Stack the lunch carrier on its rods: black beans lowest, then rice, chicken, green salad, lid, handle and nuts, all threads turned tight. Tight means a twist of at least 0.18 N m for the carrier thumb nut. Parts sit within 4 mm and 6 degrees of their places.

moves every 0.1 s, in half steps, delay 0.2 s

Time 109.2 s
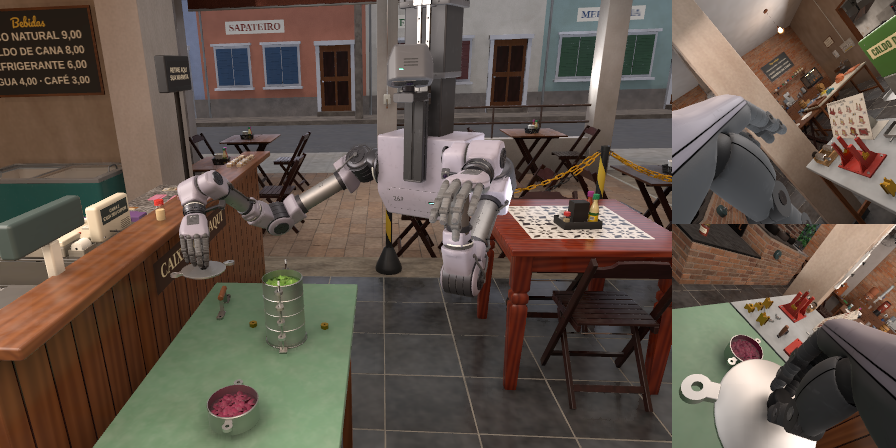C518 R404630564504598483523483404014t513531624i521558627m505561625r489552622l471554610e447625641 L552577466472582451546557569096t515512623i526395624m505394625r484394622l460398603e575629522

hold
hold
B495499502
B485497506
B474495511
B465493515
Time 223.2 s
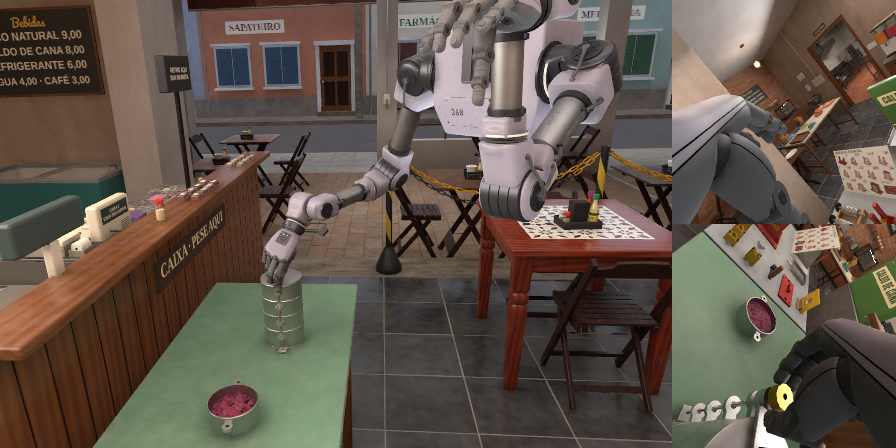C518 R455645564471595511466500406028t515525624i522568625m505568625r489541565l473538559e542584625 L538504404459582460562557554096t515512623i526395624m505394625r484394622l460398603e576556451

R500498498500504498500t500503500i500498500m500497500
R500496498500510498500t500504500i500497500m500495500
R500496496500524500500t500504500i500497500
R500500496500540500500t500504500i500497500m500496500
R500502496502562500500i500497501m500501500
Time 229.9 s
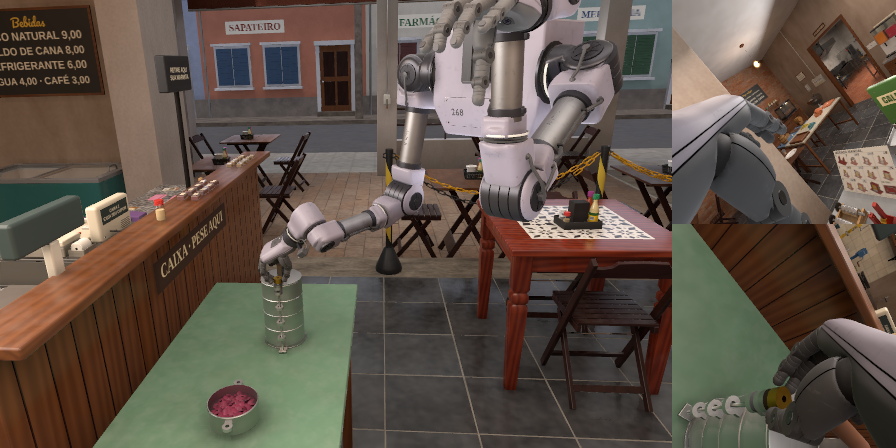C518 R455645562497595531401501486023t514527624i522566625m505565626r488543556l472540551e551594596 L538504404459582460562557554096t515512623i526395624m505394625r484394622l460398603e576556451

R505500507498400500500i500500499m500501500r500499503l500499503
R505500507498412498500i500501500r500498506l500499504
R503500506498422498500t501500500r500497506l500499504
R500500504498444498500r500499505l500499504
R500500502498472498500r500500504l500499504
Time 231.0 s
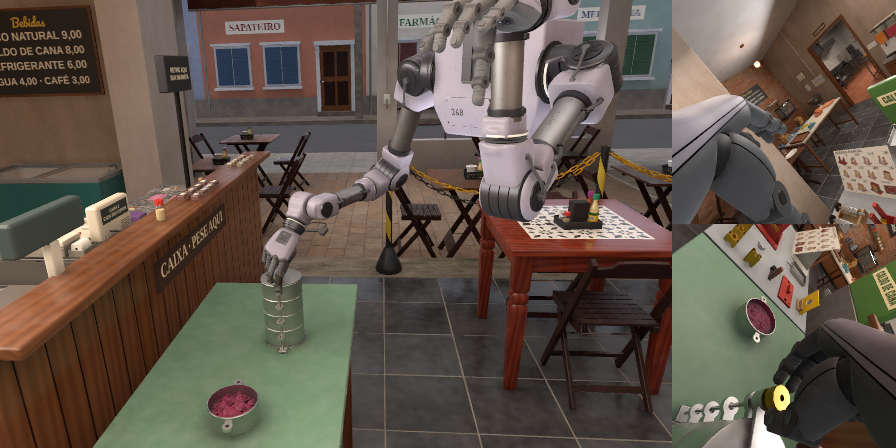C518 R455645563471595510466500406026t515526624i522567625m505567625r489540565l473537559e542584625 L538504404459582460562557554096t515512623i526395624m505394625r484394622l460398603e576556451

R502502502500510498500
R502502500500522498500i500496500m500496500
R500502498500538500500i500498499m500498499
R500502496502564500500t501511497i500495498m500495497r500500498l500500498
R498502496502584500500t503519494i499491497m500491496r500500497
R495500494502598500500t503521493i499489497m500489496l500500497
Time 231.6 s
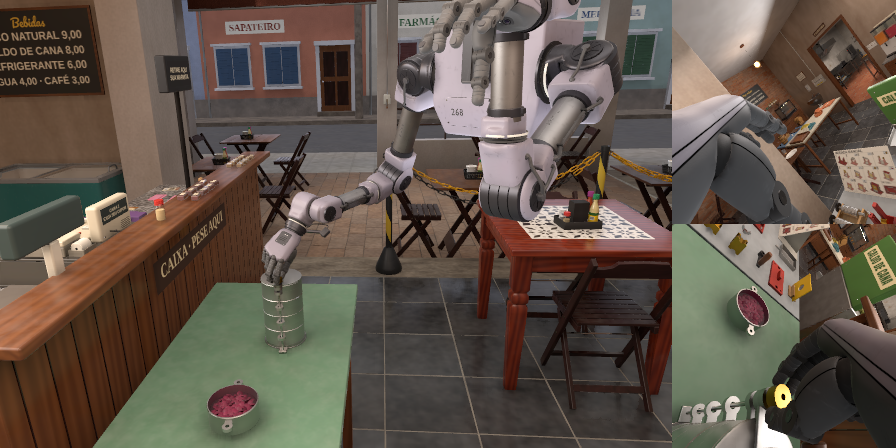C518 R455645563475595517445500416020t514529624i522564625m505564625r489540566l473538560e548589617 L538504404459582460562557554096t515512623i526395624m505394625r484394622l460398603e576556451

R495500494502606502500r500500497
R494500497502608502500t503520493i499489497r500500497l500500498
R494500497502610500500l500500498
R492500499502606500500r500500497l500500498
R492500499504600500500
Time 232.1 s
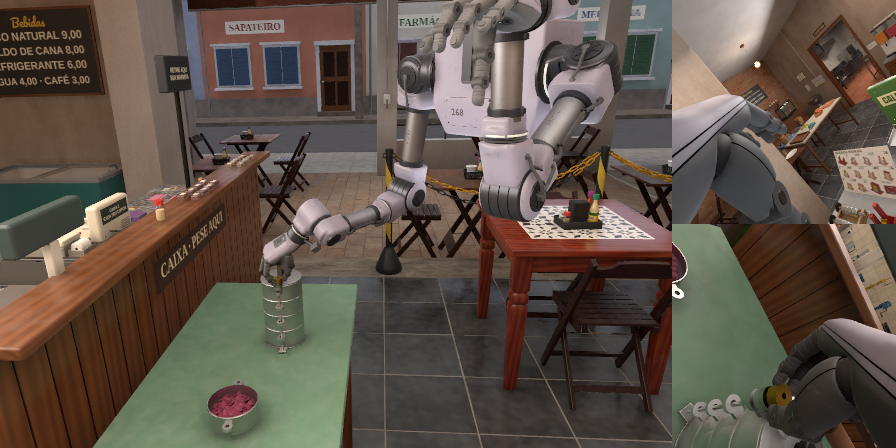C518 R455645563497595530401501486017t514531624i522564625m505562625r489540561l473538556e550594595 L538504404459582460562557554096t515512623i526395624m505394625r484394622l460398603e576556451

R494498501504586500500r500501497l500501498
R496498500502562500500
R498498500502534500500
R498498500502512500500t504520493r500501499l500501498
hold
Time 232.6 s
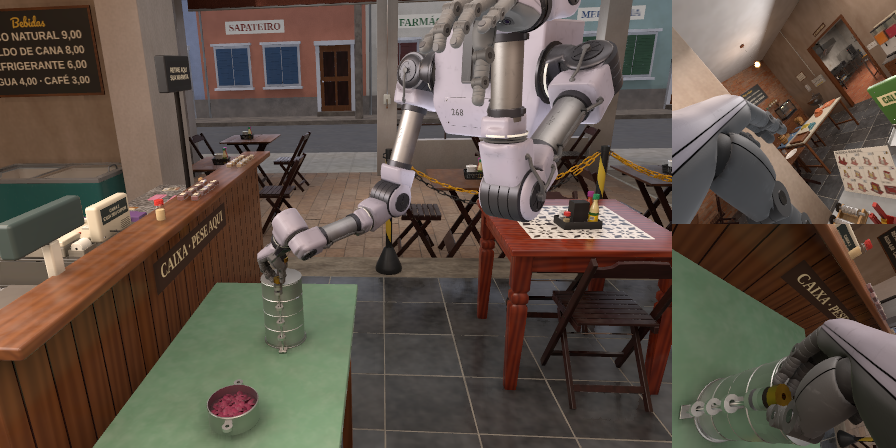C518 R454645563520595523423500564017t514531624i522564625m505562625r488541557l473538553e535592576 L538504404459582460562557554096t515512623i526395624m505394625r484394622l460398603e576556451

hold
Rt503519494m500491496r500501499l500501499
hold
R498498498
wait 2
R498498496498478500500t501510497i500495498m500496498
R499498494498456500500t500500499i500499500m500499500
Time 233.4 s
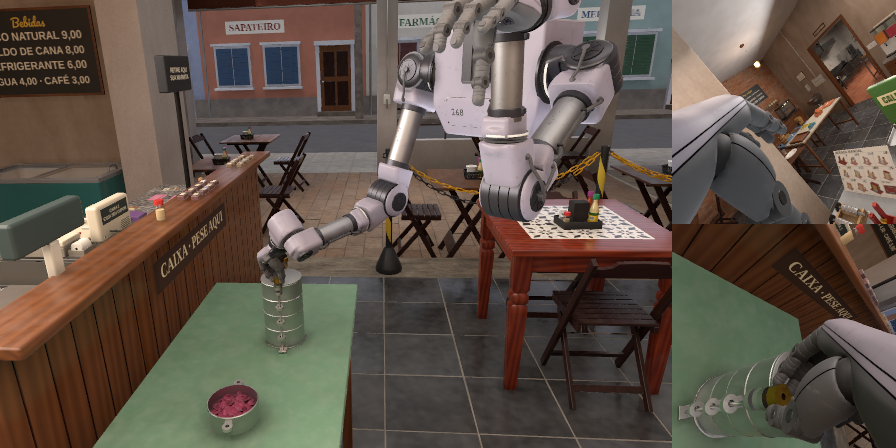C518 R454645563521595523426500568017t515530624i522564625m505562625r488543556l472540551e534591575 L538504404459582460562557554096t515512623i526395624m505394625r484394622l460398603e576556451

R504498496498432500500t500499500i500501500m500501500
R504498498498412500500
R506500499500404500500t501500500i500501500m500501499
R508500501500398500500t500499500i500501500
R508500503498396500500t500498500m500502500
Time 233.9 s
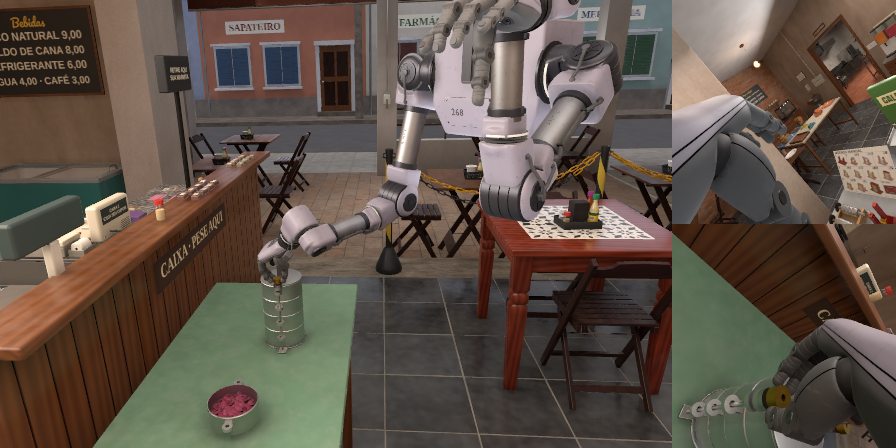C518 R454645562508595529403501525021t515528624i522565625m505564626r488543556l472540551e544594584 L538504404459582460562557554096t515512623i526395624m505394625r484394622l460398603e576556451

R507500507498396502500i500501500m500501500
R505502507498402500500t499499500m500501500
R505502507498404500500m500501500r500499503l500499502
R503500506498416500500i500501500r500499505l500498505
R503500506498430498500m500501500r500499505l501498505
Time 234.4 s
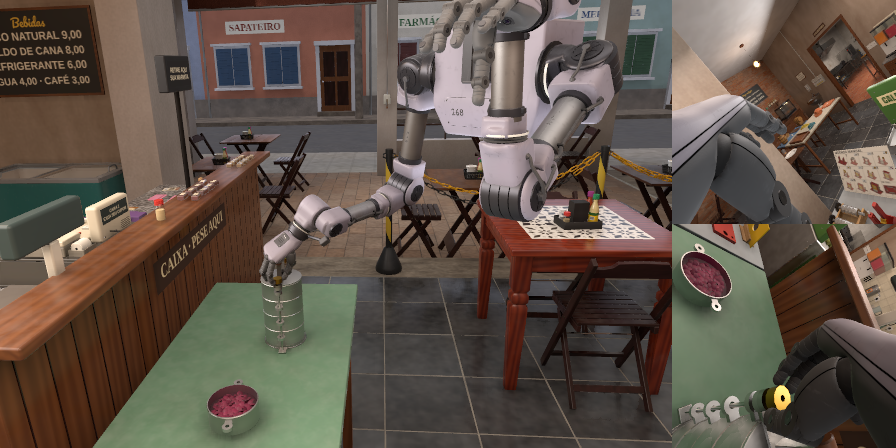C518 R455645563480595524425500434025t515526624i522566625m505566625r488543556l472540551e550591610 L538504404459582460562557554096t515512623i526395624m505394625r484394622l460398603e576556451

R500502504498460498500r500499505l500499504
Rr500499504l500500503
R502502502500498496500r500499504l500500503
R500500502
Rr500500502
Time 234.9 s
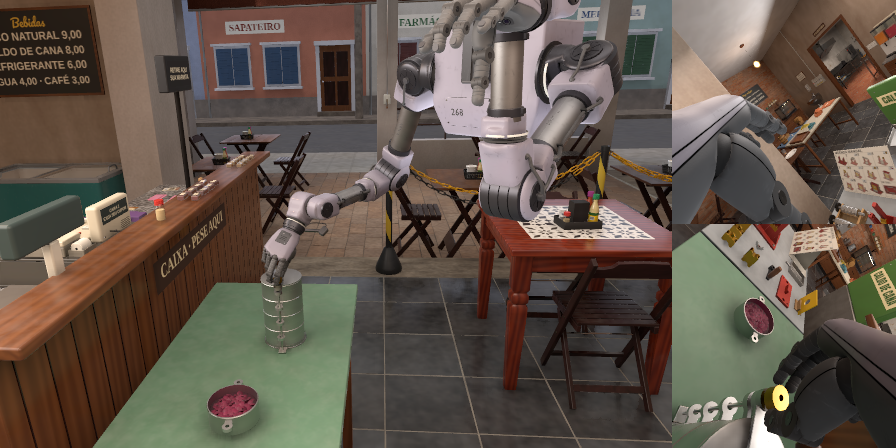C518 R455645563470595510466499406026t515526624i522567625m505567625r489541563l473538557e542585625 L538504404459582460562557554096t515512623i526395624m505394625r484394622l460398603e576556451

Rr500500501
hold
R500502502
hold
hold
hold
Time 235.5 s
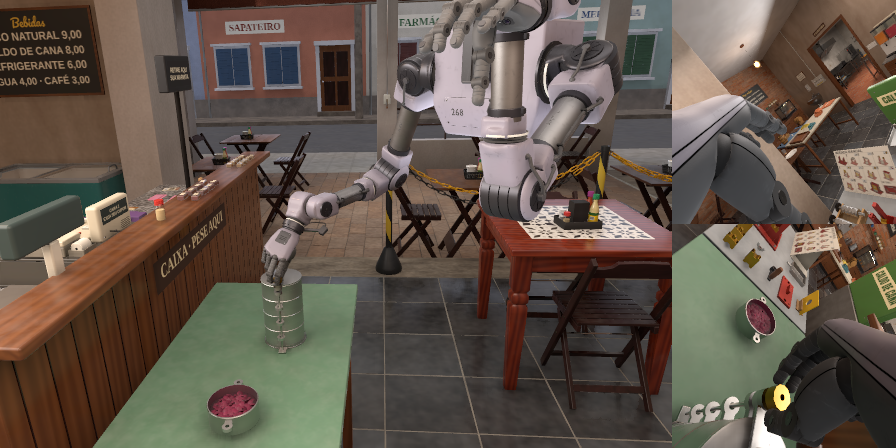C518 R455645563471595510466500406026t514526624i522567625m505567625r489540566l473538559e542584625 L538504404459582460562557554096t515512623i526395624m505394625r484394622l460398603e576556451

R502502500500504500500t501503500i500497500m500497500
R502502500502510502500t501504500i500495500m500495500
R502502498502522502500
R500502498500538500500t500503500i500501500m500501500
R500502498500564500500t500504499i500497499m500498499
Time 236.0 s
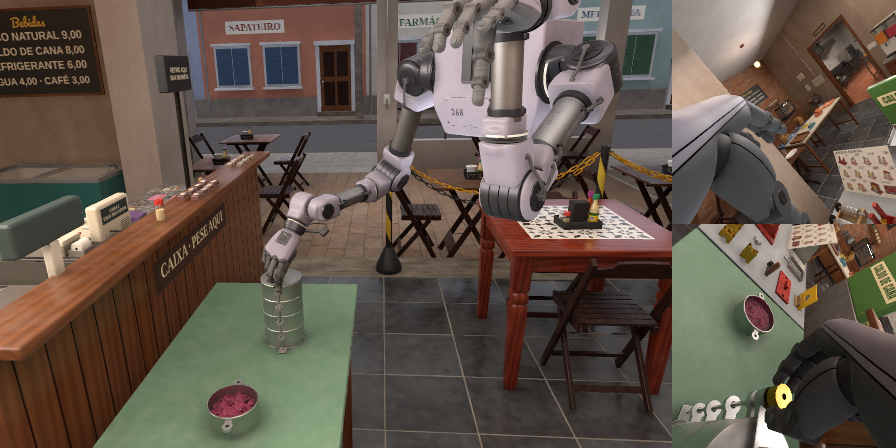C518 R455645563472595513458500409021t515528624i522565626m505564626r489540566l473538559e544586623 L538504404459582460562557554096t515512623i526395624m505394625r484394622l460398603e576556451

R498502496500584500500t501513496i499493498m500493497r500500498l500500498
R495500493500598500500t502519493i499487496m500488495r500500497
R493500495502606500500t503519493m500487495l500500497
R494500497504608502500i499488496r500500497
R492498499502610502500t502519494r500500497l500500498
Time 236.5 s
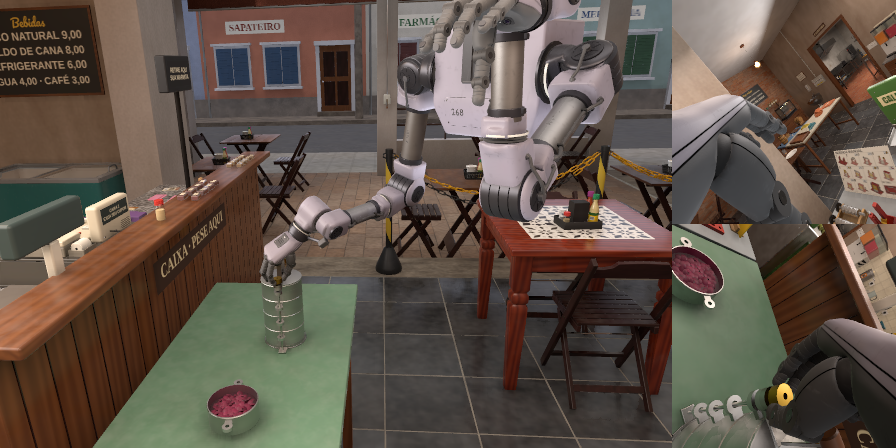C518 R455645563490595528406500466017t515532623i522563625m505564625r489540563l473538557e551594600 L538504404459582460562557554096t515512623i526395624m505394625r484394622l460398603e576556451

R492498501502606500500i499489497l500500498
R494498503502600500500r500500497l500500498
R496498502502582500500t502517494i499490497m500490496l500501498
R496498502502560500500t501515495i499492497m500491496r500501497l500501498
R498498502502532500500t501512497i499493498m500492497l500501498
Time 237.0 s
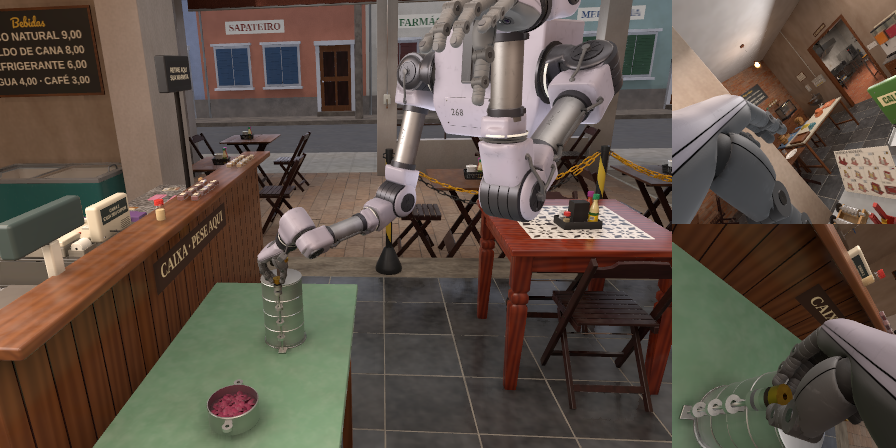C518 R454645562516595526414500551017t515531624i522563625m505563625r489540559l473538554e541593580 L538504404459582460562557554096t515512623i526395624m505394625r484394622l460398603e576556451

Rt501513496r500501498l500501498
Rr500501499
Rt502516495i499492497m500491496r500501499l500501499
R500500500500496500500t501512496i499493498m500493497
R500498500500480500500t500504499i500498499m500498499
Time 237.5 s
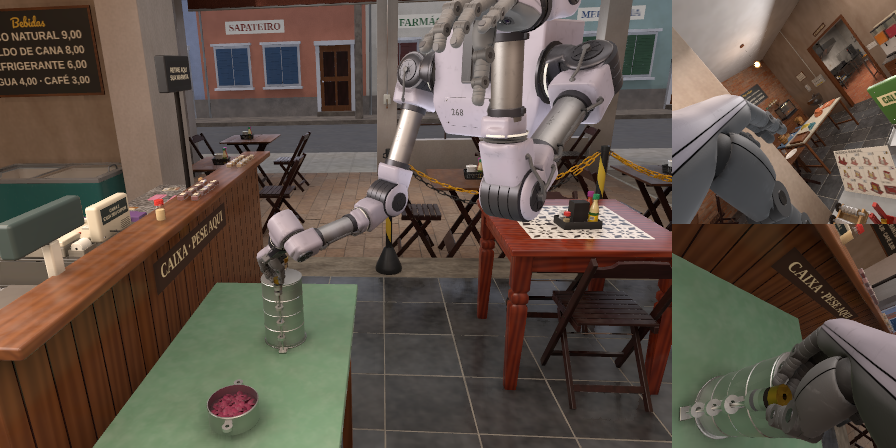C518 R454645563521595523427500568018t515531624i522563625m505564625r488542556l472540551e534591574 L538504404459582460562557554096t515512623i526395624m505394625r484394622l460398603e576556451

R502496500500458498500t500499500i500501500m500501500r500499501l500499501
R504498500500432498500
R506498499500412500500t499499500i500501500m500501500
R508500501500402500500m500501500
R508500501498398500500t499499500i500502500m500502500
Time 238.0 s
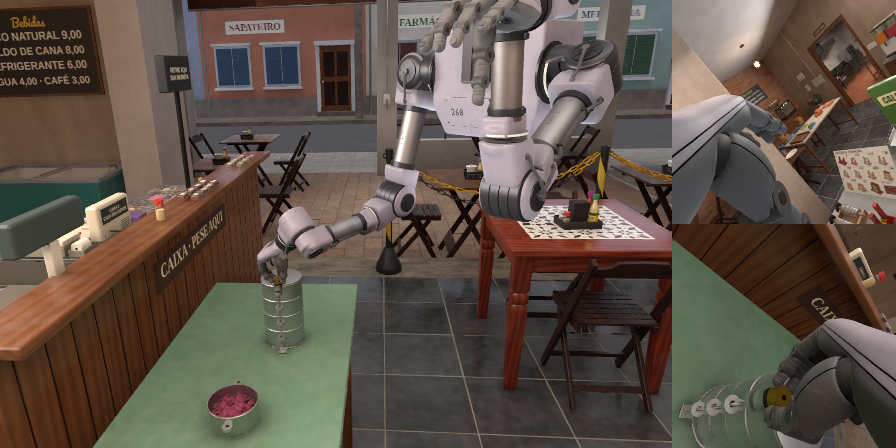C518 R455645562509595530404501526022t516528624i522565625m505565625r488541557l472539552e544594583 L538504404459582460562557554096t515512623i526395624m505394625r484394622l460398603e576556451

R508500503498394500500m500502500
R507500505498394500500
R505500506498396500500r500500502l500500502
R504498504496402500500
R502498504496412500500
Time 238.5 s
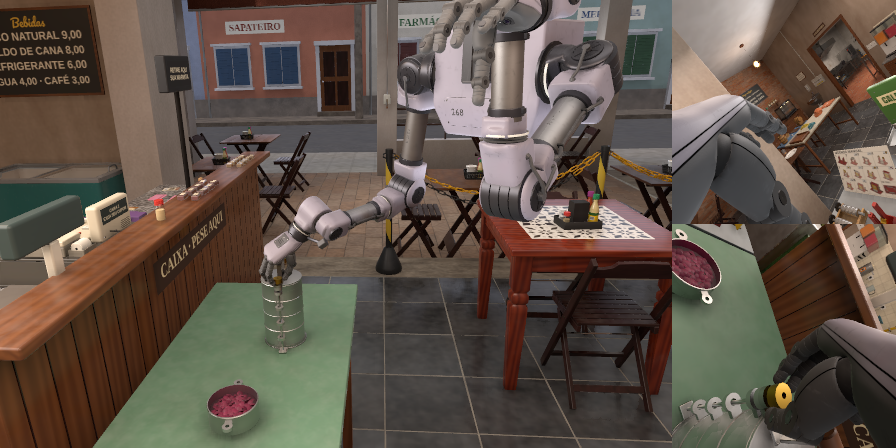C518 R455645563483595527417502444025t515528624i522567625m505567626r488541557l473539552e551593604 L538504404459582461562557554096t515512623i526395624m505394625r484394622l460398603e576556451

R500498504498428500500r500499502l500499501
R500498502498458498500r500499504l500499503
Rt500499500r500499505l500499504
Rr500500505l500499504
R502500500498500500500
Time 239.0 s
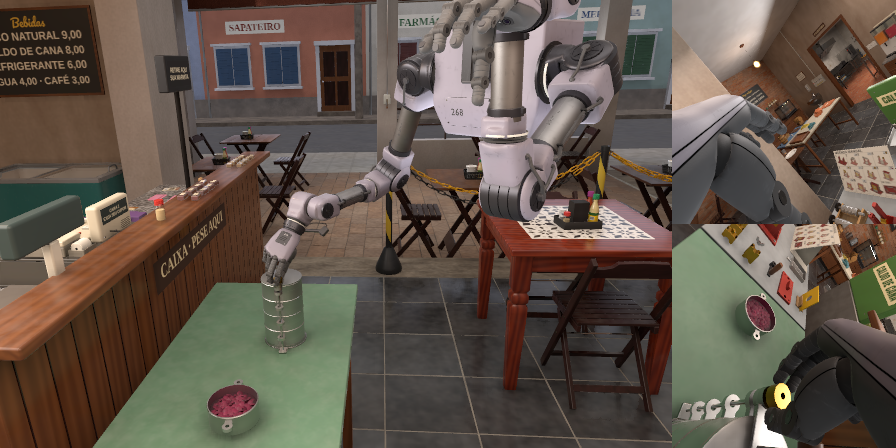C518 R455645563471595512465501406025t515527624i522567625m505567626r489540562l473538556e542585625 L538504404459582460562557554096t515512623i526395624m505394625r484394622l460398603e576556451

Rl500500502
R500500500r500500501
Rt500501500i500498500m500498500
R498502498500504500500t500504500i500495500m500494500
R500502498500510500500
R500502496500522500500t500504500i500498500
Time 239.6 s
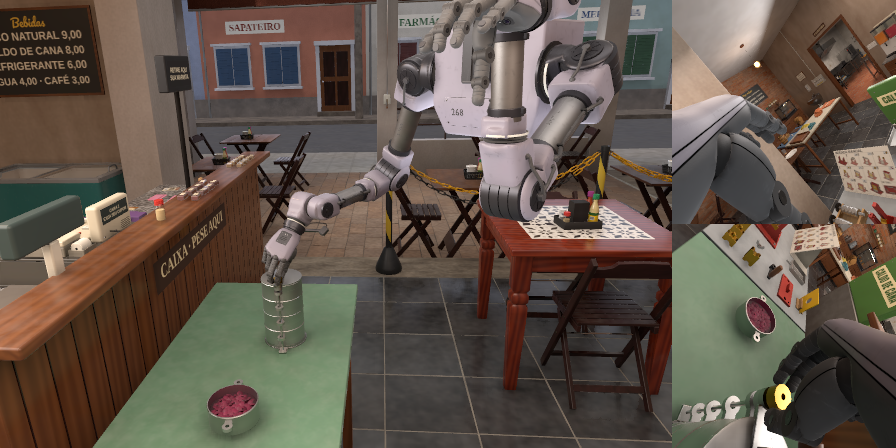C518 R455645563471595511465500406025t515527624i522567625m505567626r489540566l473538559e542585625 L538504404459582460562557554096t515512623i526395624m505394625r484394622l460398603e576556451

R500500498500538500500t501507498i500497499m500497498r500500499l500500499
R498502496500562500500t502516495i499493497m500493496r500500497l500500497
R497502494502586500500t504522492i499490496m500490495
R495500493502600500500t503521493r500500497
R493500493502606502500t504521493i499489497m500490496r500500497l500500498
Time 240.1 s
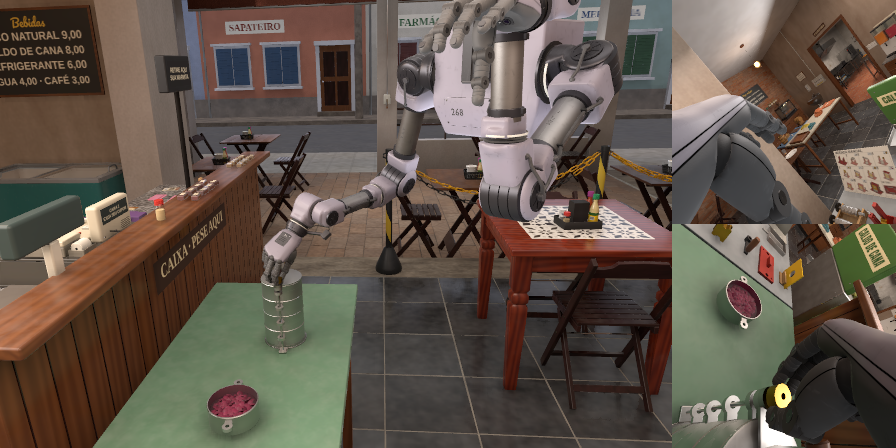C518 R455645563476595519439500421019t514529624i522564625m505563625r489540565l473538558e548589617 L538504404459582460562557554096t515512623i526395624m505394625r484394622l460398603e576556451

R493500495502608502500l500500498
R493500495502608502500r500500497l500500498
R492500497502608500500l500501498
R492498497502600500500t504522493r500501497l500501498
R494498499502582500500
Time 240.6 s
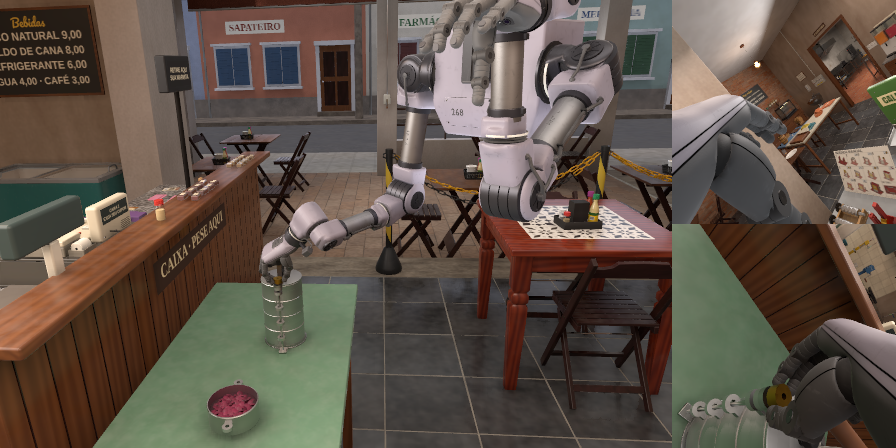C518 R455645563503595530400501507018t514530624i522563625m505562625r489540560l473538555e548595589 L538504404459582460562557554096t515512623i526395624m505394625r484394622l460398603e576556451

R496498498502562500500r500501498l500501498
R496498498502536500500
R498498498500512500500t504520493i499490497r500501499
hold
Rt504519494m500491496r500501499l500501499
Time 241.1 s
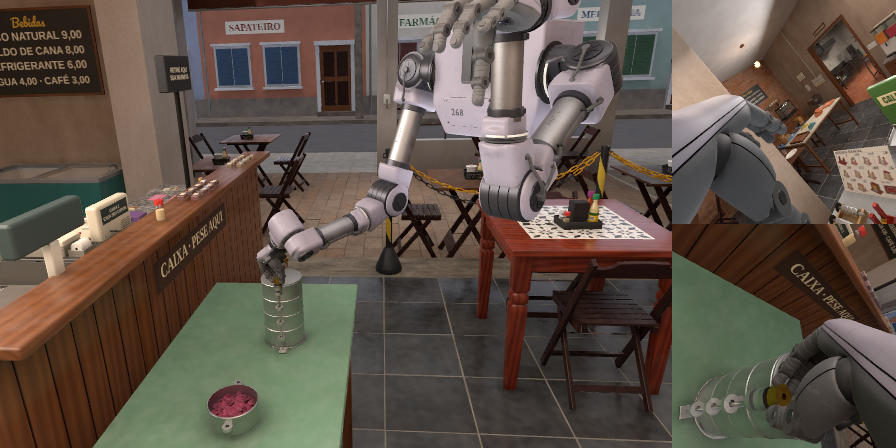C518 R454645563521595523427500568018t514530624i522563625m505563625r488542557l472539552e534591574 L538504404459582460562557554096t515512623i526395624m505394625r484394622l460398603e576556451

R498498496500496500500t503514496i499493498m500493497
R498498496500480500500t501505499i500497499m500498499
R499498494500458500500t499500500i500501500m500501500r500499501l500499501
R501498494500432500500t499500500
R506500495500412500500t500499500i500501500m500501500
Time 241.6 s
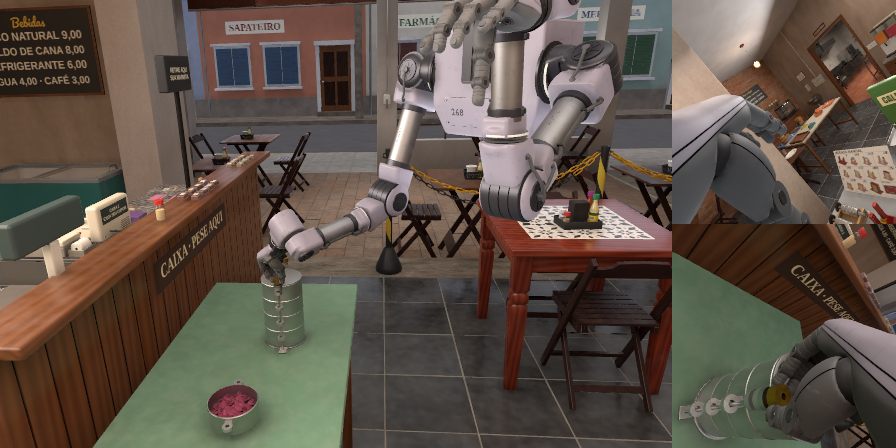C518 R454645563520595524423500564019t515530624i522564625m505563625r488543556l472540551e535591575 L538504404459582460562557554096t515512623i526395624m505394625r484394622l460398603e576556451

R508500499498402500500i500501500
R508500503498400500500t500498499i500502500m500501499
R507500505500396500500t500498500
R507502505500396500500
R505500506498398500500m500501500r500500501l500500501
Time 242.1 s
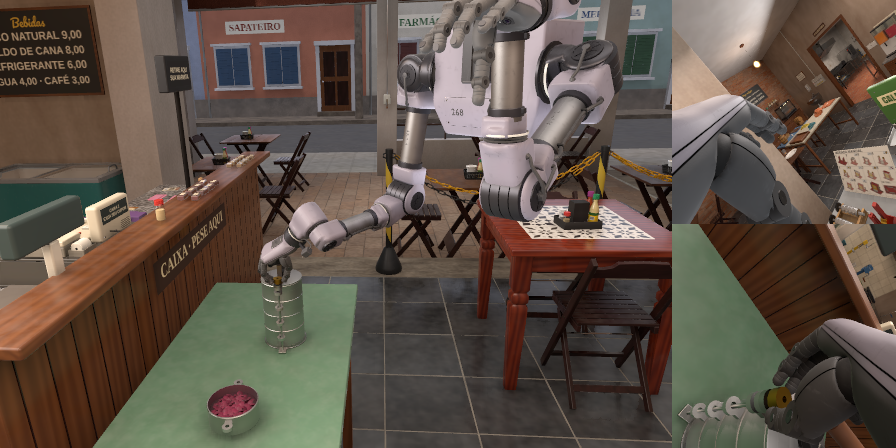C518 R455645562494595531402500479024t514527624i522566625m505566625r488542557l472539552e551594598 L538504404459582460562557554096t515512623i526395624m505394625r484394622l460398603e576556451

R505500507498404498500r500499504l500499504
R503500508498416498500i500501500r500499505l500499505
R501500506498432498500t501500500r500499506l500499505
R500500504498458498500r500499505
Rl500499502
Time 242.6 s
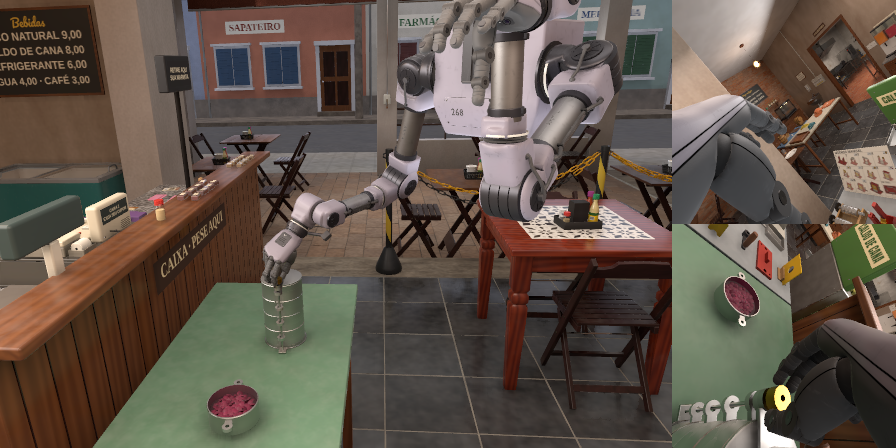C518 R455645563473595517448501414026t514526624i522567625m505567625r489541560l473538555e547588619 L538504404459582461562557554096t515512623i526395624m505394625r484394622l460398603e576556451

R502502500r500500502
Rl500500501
Rt500502500i500498500m500499500l500500501
R500502502500504498500t500505500i500495500m500496500
R502502502500508498500
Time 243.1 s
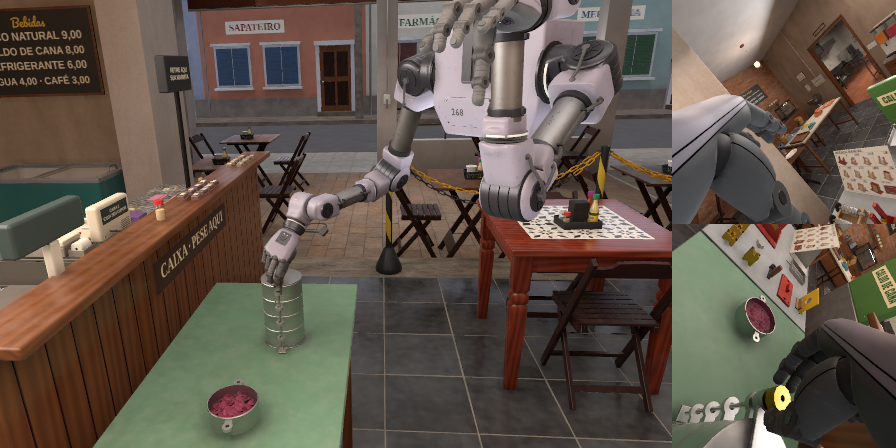C518 R455645563471595511465500406026t515526624i522567625m505567625r489540566l473538559e543585624 L538504404459582460562557554096t515512623i526395624m505394625r484394622l460398603e576556451

R502502500500522500500t500505500i500496500m500496500
R500502498500540500500t501505499i500497499m500499499
R500502496500564500500t502513496i499493497m500495497r500500498l500500498
R498502496502584500500t503521493i499490497m500491496r500500497
R497502494502600500500t503520493i499489497l500500497
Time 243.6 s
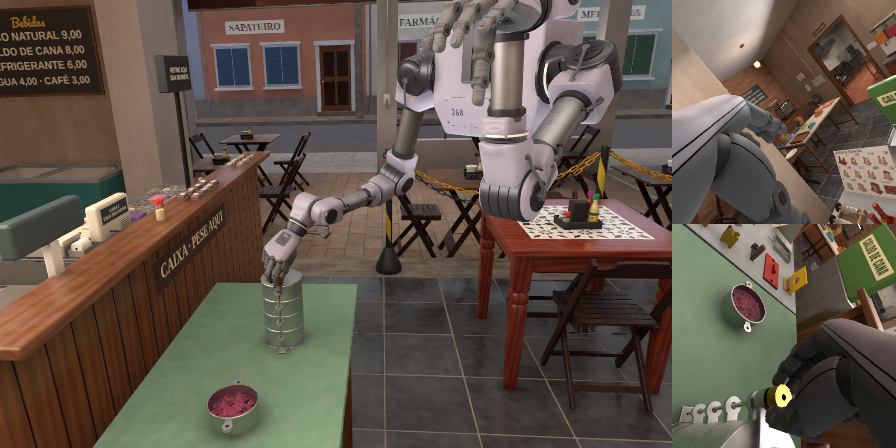C518 R455645563476595518438500421019t514530624i522564625m505564625r489540565l473537559e548589617 L538504404459582460562557554096t515512623i526395624m505394625r484394622l460398603e576556451

R495500494502606500500i499488496r500500497
R493500495502610500500t504519493r500500497l500500498
R494502497504610500500l500500498
R494500497504606500500t504520493r500500497l500500498
R494500499502602500500
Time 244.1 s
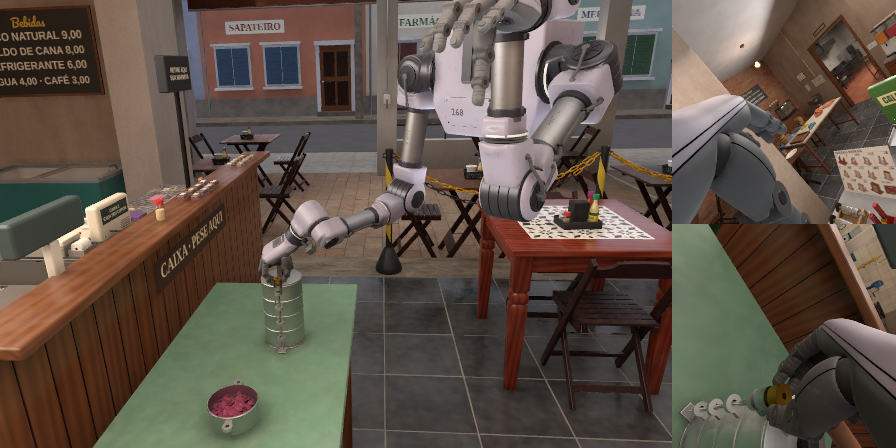C518 R455645563500596530400501498017t514531624i522564625m505563624r489540561l473537556e550594594 L538504404459582460562557554096t515512623i526395624m505394625r484394622l460398603e576556451

R494500501502582500500r500501497l500501498
R496500500502562500500
R498500500502532500500
R500500498502512500500r500501499l500501498
hold
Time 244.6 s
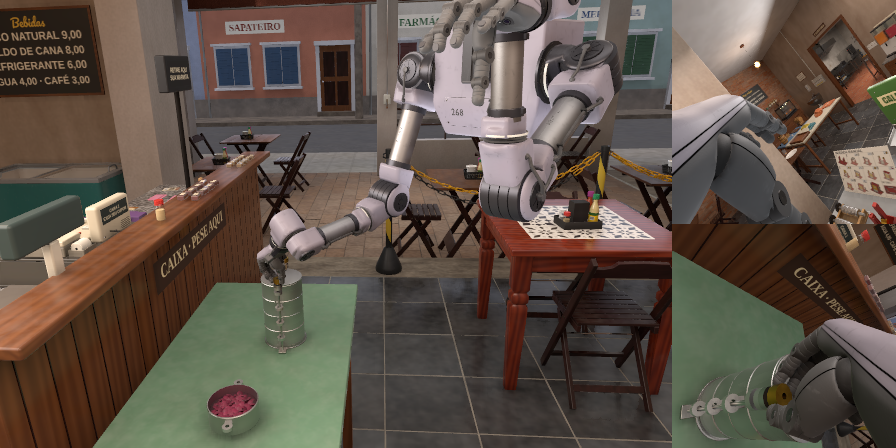C518 R454645563521595522426500568017t514531624i522564625m505563624r488541557l473538553e534591575 L538504404459582460562557554096t515512623i526395624m505394625r484394622l460398603e576556451

hold
R500498498500480498500t502510497i500494498m500496498
R502498498500456498500t500499500i500499500m500499500l500500501
R504498496498434500500i500501500m500501500
R504498498498414500500
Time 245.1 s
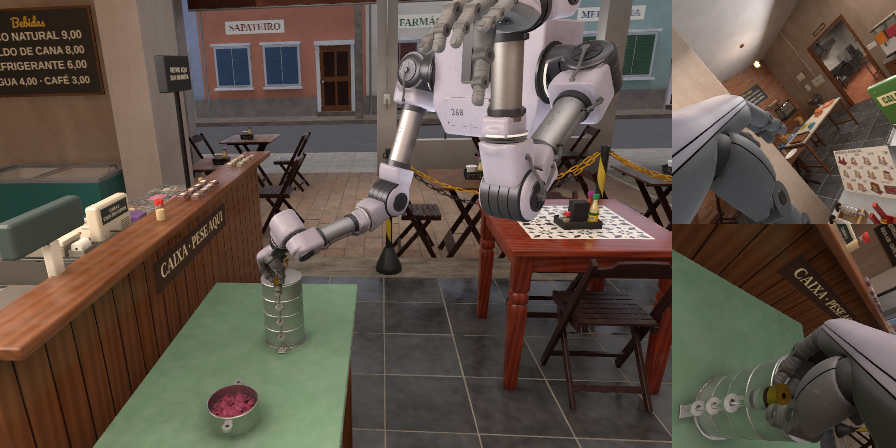C518 R454645562520595525420501560018t515531624i522565625m505563625r488542556l472539551e535591575 L538504404459582460562557554096t515512623i526395624m505394625r484394622l460398603e576556451

R506500499498404500500t500500499i500501500m500501500
R508500501498400500500t500499500i500501500
R508500503498398500500m500501499
R507500505498398500500i500499500
R505500506498400500500i500499500
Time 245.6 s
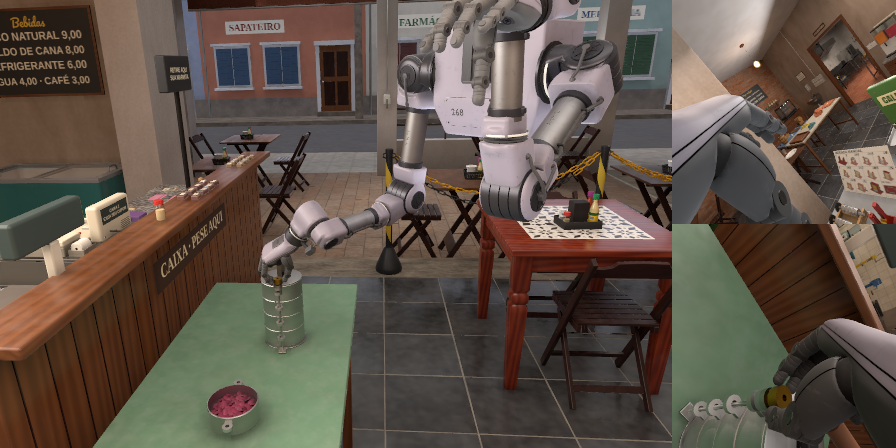C518 R455645562495595530402501479023t515528624i522566625m505566625r488542556l472539552e549595592 L538504404459582460562557554096t515512623i526395624m505394625r484394622l460398603e576556451

R503500508498406500500
R503500508498418500500r500499501l500499501
R503500506498430498500
R500502504498458498500
hold
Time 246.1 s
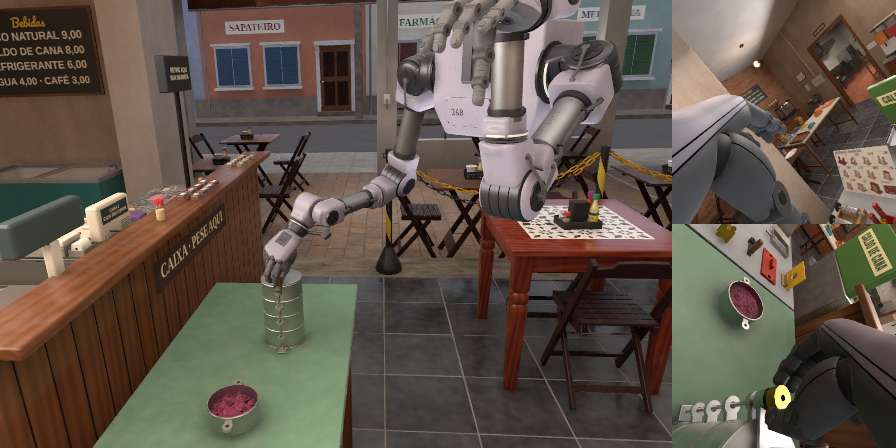C518 R456645563472595514457500410023t515528624i522566625m505566624r488541557l473538553e545586622 L538504404459582460562557554096t515512623i526395624m505394625r484394622l460398603e576556451

hold
R500500500500500498500
hold
hold
R498502500500504500500t501500500i500499500m500500501r500499509l500499506
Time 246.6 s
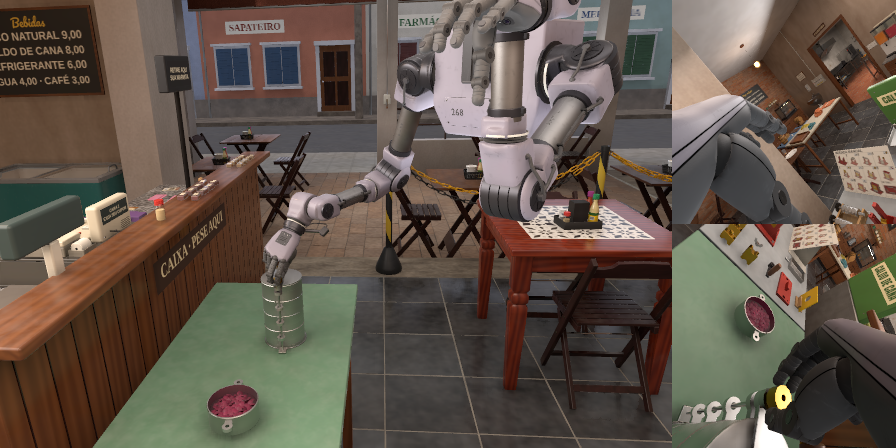C518 R455645563472595511463500407023t514528624i522566625m505566624r488541557l473538553e543585624 L538504404459582460562557554096t515512623i526395624m505394625r484394622l460398603e576556451

R498502500500510500500i500496500m500497501
R498502500500522500500l500500505
R498502498500538500500i500499500m500495500
R500502496502564500500t500505499i500498499m500499499
R498502496502586500500t501514497i500494498m500496498r500500497l500500498
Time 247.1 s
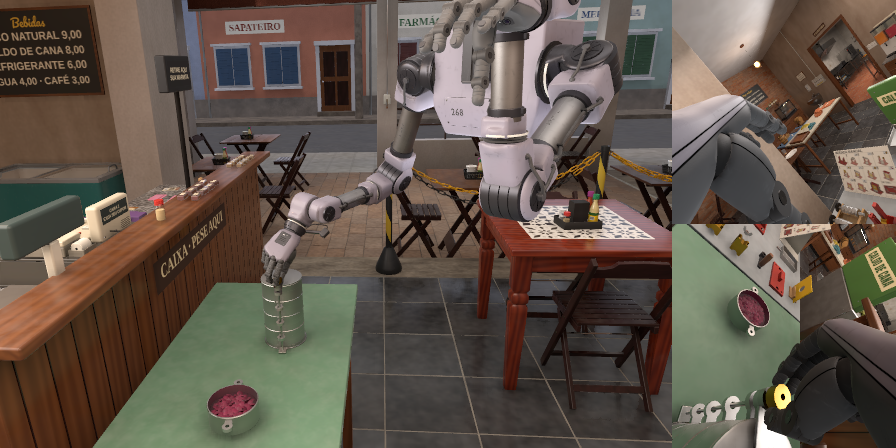C518 R455645563473595514452500412022t515527624i522564626m505564625r489540566l473538559e544586622 L538504404459582460562557554096t515512623i526395624m505394625r484394622l460398603e576556451

R495502494502598502500t502522493i499489496m500492496
R494500497502608502500t502521493m500490496r500500497l500500497
R494500497502610502500i499489497m500490496r500500497
R492500499502610500500r500500497l500500498
R492498499502606500500t503520493r500500497l500500498
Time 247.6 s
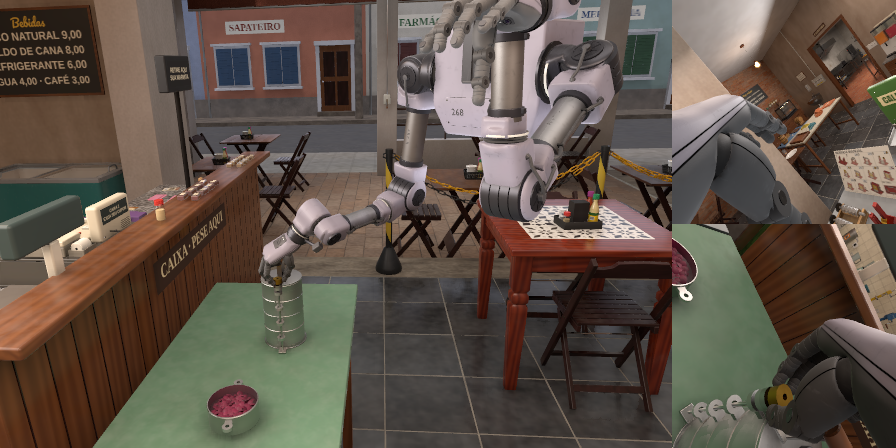C518 R455646562494595529402501479017t515531624i522563625m505563625r489540563l473538557e551594599 L538504404459582460562557554096t515512623i526395624m505394625r484394622l460398603e576556451

R492498501504598500500r500500497l500500498
R494498503504580500500
R496498502502560500500r500501497l500501498
R498498500502534500500
R498498500t502513496i499493498m500493497l500501498
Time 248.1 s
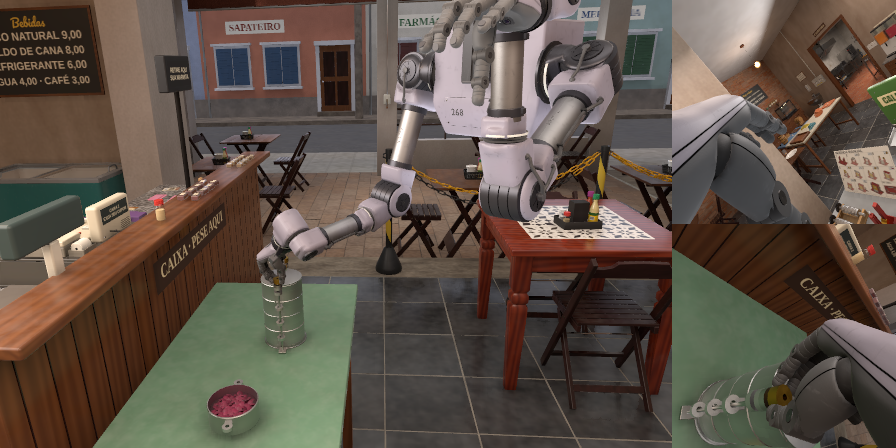C518 R454645562519595524422500562017t515531624i522562625m505563625r489540558l473538554e537592577 L538504404459582460562557554096t515512623i526395624m505394625r484394622l460398603e576556451

Rr500501499
Rr500502499l500501499
Rl500501499
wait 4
R500496498498480500500t501507498i500496499m500496499
R502496496498456500500t500501500i500499500m500499500
